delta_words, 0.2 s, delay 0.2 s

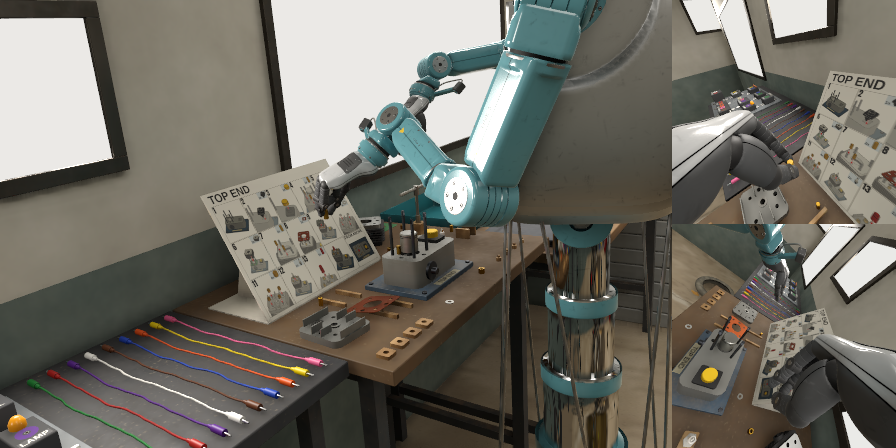R 160 225 1416, 0 100 0, -84 0 -54, 2, tips 13 34 119, 25 50 126, 4 52 126. L -48 278 1137, -34 86 38, 79 4 61, 0, tips 15 -37 124, 16 -57 125, 6 -45 62. Base. Camera 498, -3 26 96, 99 10 0

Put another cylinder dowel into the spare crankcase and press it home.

R right 2 away 1 tipaway 0 close 2t508542475i492477487m498476483 L right 2 up 1 away 1 tipaway 0t500489496i502511496m500500500 B467442533
